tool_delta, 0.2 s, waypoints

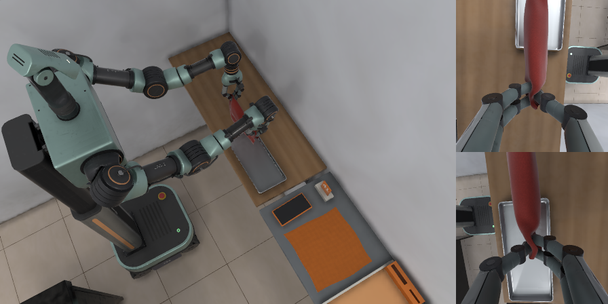R 76 1361 727, -14 98 11, 89 7 46, 0, tips 0 -7 146, 12 7 146, -12 7 147. L -14 1341 894, 2 98 -19, -88 -7 -47, 0, tips 0 10 146, 12 -6 147, -12 -6 146. Base. Camera 1493, -2 91 42, 100 3 0

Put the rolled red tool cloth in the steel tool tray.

R493501500500501500500t500512495i500492497m500489495 L507499501500499500500t500488495i500509496m500508497 B505455502
